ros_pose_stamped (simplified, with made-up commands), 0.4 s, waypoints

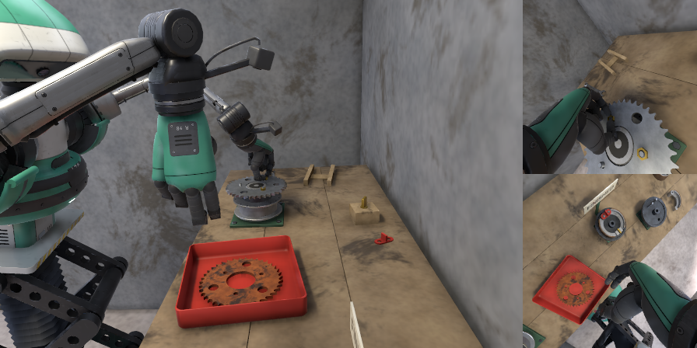R 449 -311 1059, 0 65 -76, -1 -76 -65, 39, tips 16 19 124, 24 74 125, 6 73 125, -10 40 66, -22 39 60. L 567 146 911, 0 1 -100, -54 -84 -1, 2, tips 17 -34 106, 19 -58 107, 7 -43 71, -10 -40 63, -21 -39 56. Base. Camera 496 -802 1249, 6 95 -32, 99 -9 -7
right_pose: {position: {x: 0.4491, y: -0.3109, z: 1.0590}, orientation: {x: -0.939, y: 0.005, z: 0.002, w: 0.345}}
right_gripper: {position: 0.0391}
right_thumb: {thumb_x: 0.0156, thumb_y: 0.0195, thumb_z: 0.1240}
right_index: {index_x: 0.0240, index_y: 0.0736, index_z: 0.1252}
right_middle: {middle_x: 0.0062, middle_y: 0.0735, middle_z: 0.1251}
right_ring: {ring_x: -0.0101, ring_y: 0.0404, ring_z: 0.0658}
right_little: {little_x: -0.0215, little_y: 0.0390, little_z: 0.0596}
left_pose: {position: {x: 0.5669, y: 0.1455, z: 0.9108}, orientation: {x: -0.960, y: 0.280, z: 0.001, w: 0.005}}
left_gripper: {position: 0.0019}
left_thumb: {thumb_x: 0.0172, thumb_y: -0.0337, thumb_z: 0.1058}
left_index: {index_x: 0.0185, index_y: -0.0578, index_z: 0.1075}
left_middle: {middle_x: 0.0065, middle_y: -0.0432, middle_z: 0.0706}
left_ring: {ring_x: -0.0100, ring_y: -0.0401, ring_z: 0.0627}
left_little: {little_x: -0.0207, little_y: -0.0390, little_z: 0.0565}
base: {forward: 0.0000, left: 0.0000, turn_left: 0.000}

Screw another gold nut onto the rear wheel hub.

right_pose: {position: {x: 0.4492, y: -0.3106, z: 1.0589}, orientation: {x: -0.940, y: 0.003, z: 0.005, w: 0.342}}
right_gripper: {position: 0.0390}
right_thumb: {thumb_x: 0.0155, thumb_y: 0.0197, thumb_z: 0.1240}
right_index: {index_x: 0.0240, index_y: 0.0735, index_z: 0.1252}
right_middle: {middle_x: 0.0063, middle_y: 0.0734, middle_z: 0.1251}
right_ring: {ring_x: -0.0101, ring_y: 0.0402, ring_z: 0.0652}
right_little: {little_x: -0.0206, little_y: 0.0392, little_z: 0.0594}
left_pose: {position: {x: 0.5680, y: 0.1452, z: 0.9096}, orientation: {x: -0.735, y: 0.678, z: 0.002, w: 0.003}}
left_gripper: {position: 0.0000}
left_thumb: {thumb_x: 0.0184, thumb_y: -0.0401, thumb_z: 0.1028}
left_index: {index_x: 0.0204, index_y: -0.0508, index_z: 0.1043}
left_middle: {middle_x: 0.0065, middle_y: -0.0433, middle_z: 0.0655}
left_ring: {ring_x: -0.0099, ring_y: -0.0411, ring_z: 0.0577}
left_little: {little_x: -0.0207, little_y: -0.0398, little_z: 0.0525}
base: {forward: -0.0002, left: -0.0005, turn_left: 0.000}
